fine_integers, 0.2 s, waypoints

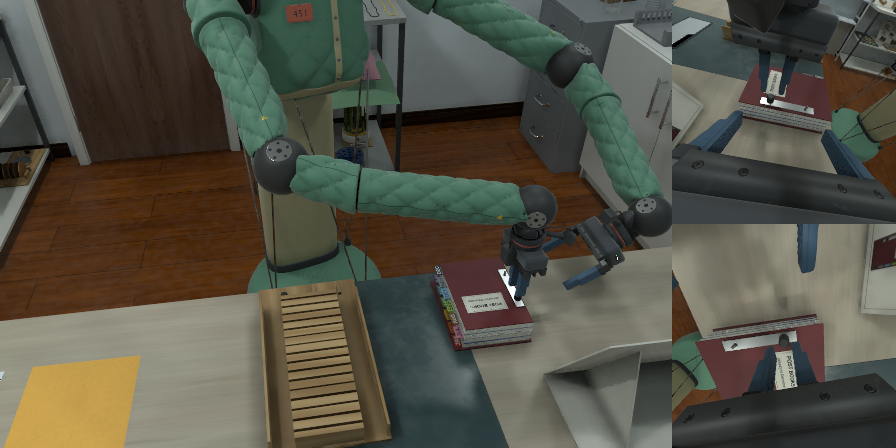R 858 180 107, 1 0 -100, 98 -18 1, 23. L 857 283 127, -23 -81 -54, -96 27 0, 110. Base. Camera 1576 -504 1012, -74 28 -62, 38 92 -3
85834,17956,10692,24149,20046,133,2298,85665,28331,12684,13563,-17796,7373,11000,0,0,0

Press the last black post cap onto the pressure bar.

84201,15444,14347,24631,19448,100,2298,85645,28294,12712,13572,-17809,7364,11000,3,7,5
